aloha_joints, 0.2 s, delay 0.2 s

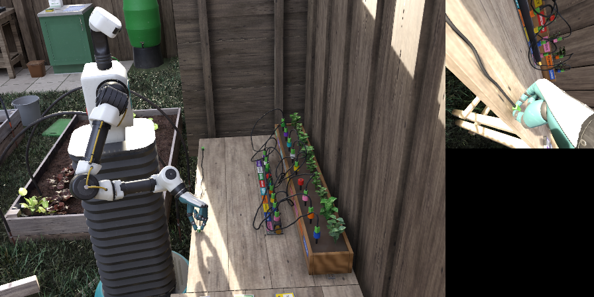R joints -35 33 120 -19 -63 30, 268 -441 15, -9 -52 -85, 99 -17 0, 0, tips 15 36 124, 16 59 125, 7 44 69, -10 41 61, -21 40 55. Torso joints 420. Base. Camera 170 -1809 1066, 13 87 -47, 98 -18 -6
[-0.610, 0.581, 2.100, -0.334, -1.100, 0.525, 0.00, 0.015, 0.036, 0.124, 0.016, 0.059, 0.125, 0.007, 0.044, 0.069, -0.010, 0.041, 0.061, -0.021, 0.040, 0.055, 0.420, 0.000, 0.000, 0.000]

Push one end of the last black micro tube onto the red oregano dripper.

[-0.617, 0.612, 2.130, -0.314, -1.130, 0.538, 0.00, 0.016, 0.047, 0.120, 0.018, 0.048, 0.121, 0.007, 0.044, 0.064, -0.010, 0.042, 0.057, -0.021, 0.041, 0.051, 0.420, 0.000, 0.000, 0.000]
